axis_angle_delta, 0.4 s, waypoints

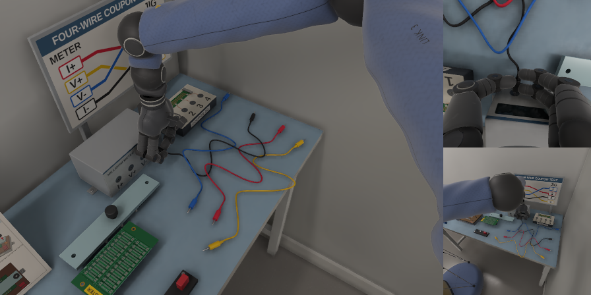R 842 -373 38, 1 0 -100, -40 92 -1, 3, tips 0 -13 157, 15 11 159, -15 12 160. Base. Camera 230 -89 759, 53 -43 -73, -63 -78 0

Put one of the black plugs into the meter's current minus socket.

position: 0.9 0.3 0.1; rotation: 0.18 -0.64 0.75 0.1; gripper: 0.0; thumb: 0.0 1.5 -1.0; index: 0.0 -1.3 -0.8; middle: 0.0 -1.4 -0.9
base: 0.0 0.1 0.0
